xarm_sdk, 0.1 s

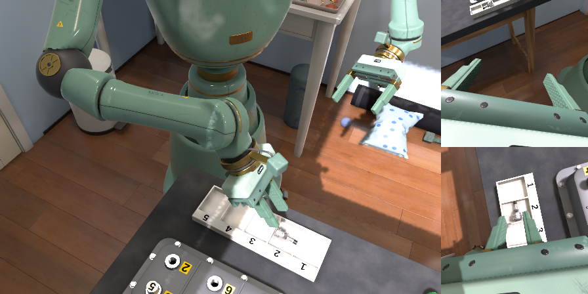R 561 -113 73, 44 35 -82, 61 -79 0, 29. L 350 220 56, 35 -79 -49, -91 -18 -37, 110. Camera 870 -352 670, -62 26 -74, 38 92 0
right.set_servo_cartesian([561.1, -113.2, 72.6, -179.7, -34.4, 37.6])
right.set_gripper_position(222)
left.set_servo_cartesian([349.9, 219.6, 55.6, -143.2, -51.9, -109.4])
left.set_gripper_position(850)

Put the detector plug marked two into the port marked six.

right.set_servo_cartesian([568.4, -109.6, 51.1, -179.6, -34.4, 37.6])
left.set_servo_cartesian([350.0, 219.7, 55.2, -143.3, -51.9, -109.4])
